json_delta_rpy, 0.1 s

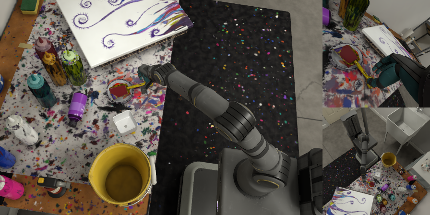R 514 -322 77, 4 4 -100, 61 -79 -1, 24, tips 13 21 104, 18 58 106, 3 58 105. Camera 433 257 1116, 0 -41 -91, -99 -13 6

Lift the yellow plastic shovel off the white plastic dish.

{"arm": {"position": {"x": 2.5, "y": -1.5, "z": -5.3}, "rotation": {"roll": 0.0, "pitch": 0.0, "yaw": -0.9}}}
